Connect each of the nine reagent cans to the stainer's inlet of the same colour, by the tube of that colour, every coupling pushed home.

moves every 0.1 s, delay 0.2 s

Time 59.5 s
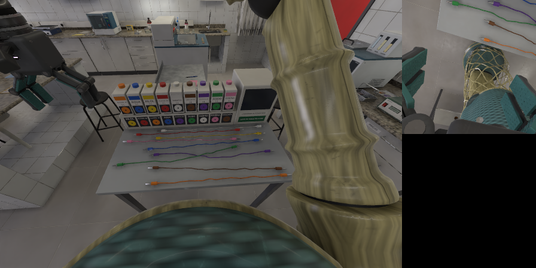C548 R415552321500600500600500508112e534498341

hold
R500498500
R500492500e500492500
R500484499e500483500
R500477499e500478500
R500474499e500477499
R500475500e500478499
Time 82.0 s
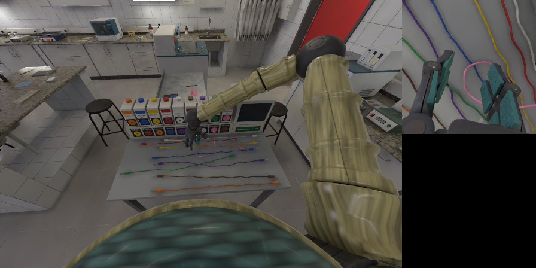C548 R481667378491599507560500580052e583537360

R464502485499483499500e469508508
R464502486499482499500e468506506
R465502486499483498500e467506505
R464501485500483498500e466508505
R463502485500483498500e466510505
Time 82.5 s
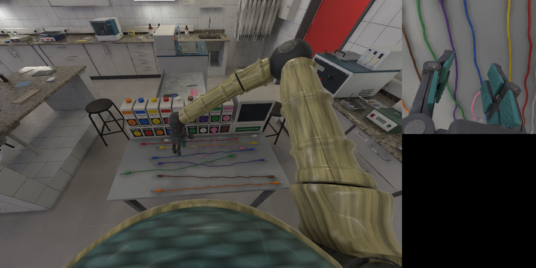C548 R462667370493600502531500595052e564541364

R464504485499483498500
R466509486500483498500
R468512487500484499500
R478515490500490500500e478516502
R489517495
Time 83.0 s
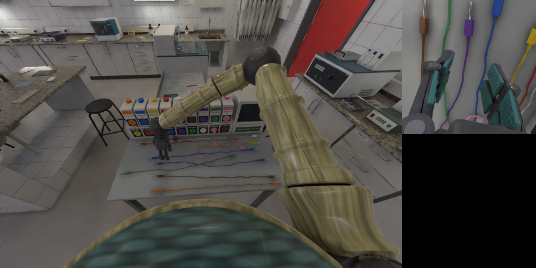C548 R443672362497600500499500600052e545547365

R497512498
hold
hold
hold
hold
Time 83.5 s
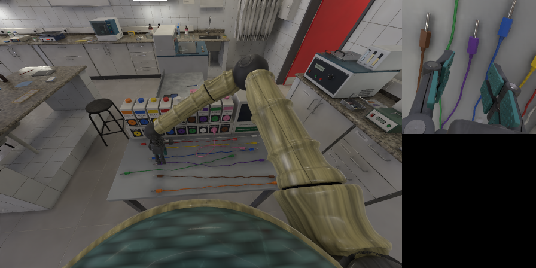C548 R440676360497600500496500600052e541551366

R501500501
hold
hold
hold
R501508500500497499478
R500517501500493499500
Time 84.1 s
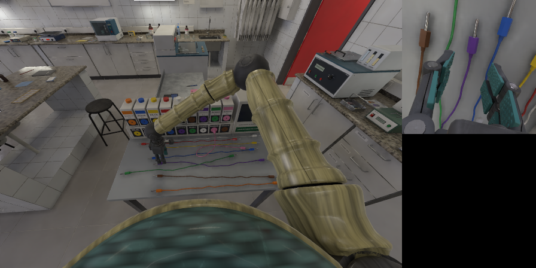C548 R440676360497600500496500600052e541551366

R499520501500492500500e496515502
R500520501500493500500e497515502
R501519501500496500500e497515502
R500518500e497514502
R499513499
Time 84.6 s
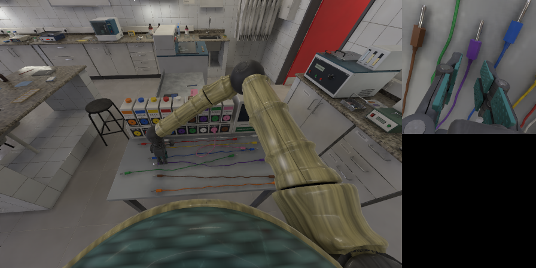C548 R440686361498600499484501599030e539558367

R499507499
R500503500
hold
R500500500500500500470
hold
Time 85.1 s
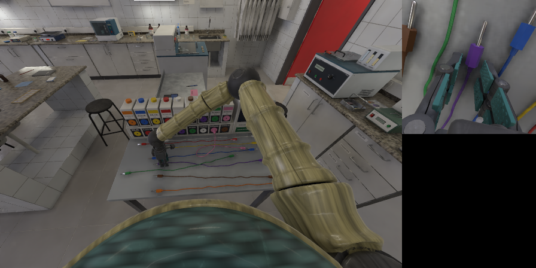C548 R440691361497600499484500599030e538561367

hold
hold
hold
hold
R500491500
R500481500
